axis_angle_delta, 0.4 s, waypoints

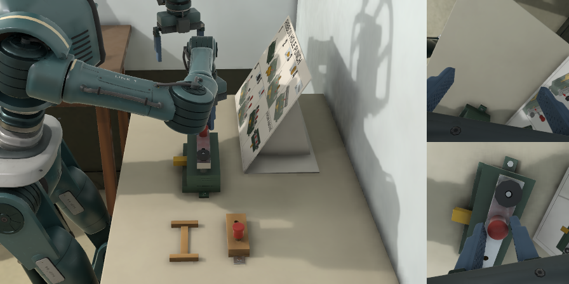R 382 72 907, 0 1 -100, 87 49 0, 32. L 323 338 991, -1 0 -100, 94 34 -1, 110. Base. Camera 356 -1261 1673, 3 85 -52, 100 -4 0

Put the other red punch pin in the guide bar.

right position: 0.0 0.0 0.8; rotation: 0.96 -0.28 -0.06 0.2; gripper: 3.5
left position: 0.0 0.0 0.0
base: 0.0 0.0 0.0
